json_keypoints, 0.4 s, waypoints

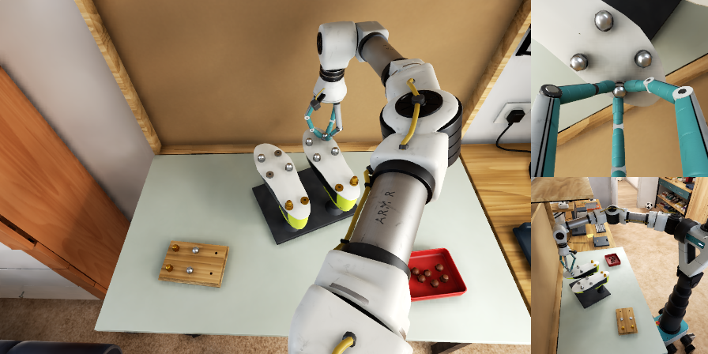R 673 -467 182, 0 0 -100, 96 26 0, 14, tips 0 -13 199, 11 7 200, -13 5 200. Camera 39 -208 852, 61 -6 -79, -19 -98 -7
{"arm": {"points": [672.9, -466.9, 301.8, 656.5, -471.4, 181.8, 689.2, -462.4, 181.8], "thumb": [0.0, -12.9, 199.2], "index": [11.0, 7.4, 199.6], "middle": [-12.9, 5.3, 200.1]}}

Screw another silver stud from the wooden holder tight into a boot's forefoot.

{"arm": {"points": [673.2, -466.6, 302.3, 660.0, -482.3, 182.3, 686.0, -450.4, 182.3], "thumb": [0.0, -17.9, 199.4], "index": [15.0, 9.7, 199.6], "middle": [-17.0, 8.3, 200.4]}}
